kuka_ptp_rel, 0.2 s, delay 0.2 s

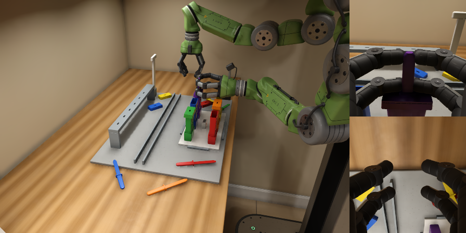R joints 14 -10 73 44 129 137 -65, 508 -304 108, 0 0 -100, -100 0 0, 32, tips 18 -24 147, 18 24 146, -18 24 147, -18 -24 147. L joints -67 -19 24 84 68 78 -20, 451 -80 149, 100 -1 0, -1 -100 1, 6, tips 19 12 129, 18 -10 129, -18 -11 129, -18 12 129. Torso joints 788. Base. Camera 297 865 549, 21 -85 -49, -97 -24 0

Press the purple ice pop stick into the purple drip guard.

R: GRIP(32.6)
L: PTP_REL {A1 -0.12, A2 0.12, A3 -0.26, A4 -0.32, A5 -0.25, A6 0.15, A7 0.44}
L: GRIP(0.0)
L: SET_thumb({thumb_x 0.1, thumb_y 12.0, thumb_z 7.0})
L: SET_index({index_x 0.0, index_y -17.0, index_z 12.0})
L: SET_middle({middle_x 0.0, middle_y -18.0, middle_z 12.0})
L: SET_ring({ring_x 0.0, ring_y 19.0, ring_z 12.0})
